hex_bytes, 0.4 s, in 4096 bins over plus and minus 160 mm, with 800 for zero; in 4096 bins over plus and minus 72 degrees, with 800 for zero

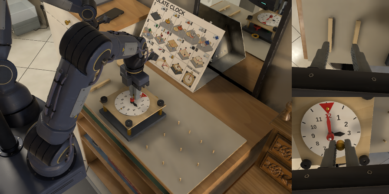R -34 769 767, 0 100 0, 66 -1 -76, 15. L -216 772 1009, 1 100 0, 65 -1 -76, 40. Base. Camera 914, 1 71 70, 100 -1 0

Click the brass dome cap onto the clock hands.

81B6F88957FD800800FFF8007FB801800800800A33800800800
